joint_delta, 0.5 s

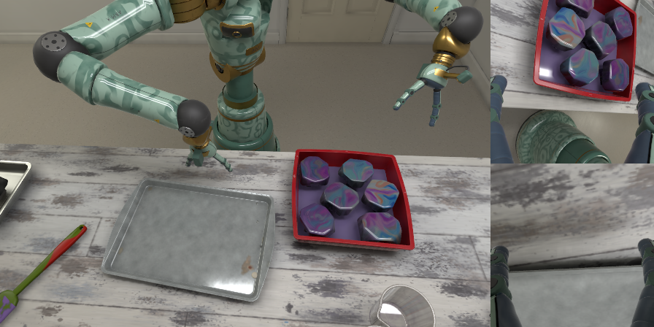R joints 100 89 -118 124 84 -72 -4, 263 -305 906, -6 8 -99, 78 62 0, 83, tips 0 -50 97, 0 49 97. L joints 80 32 -71 74 -76 60 -89, 522 34 1026, 20 -69 -70, -58 -66 48, 83, tips 0 50 96, 0 -49 97. Torso joints 405. Camera 644 -487 1463, -47 36 -80, 65 76 -5

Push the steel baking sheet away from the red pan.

R459465481428491565471500t500501500i500500500 Lt500500500i500501500
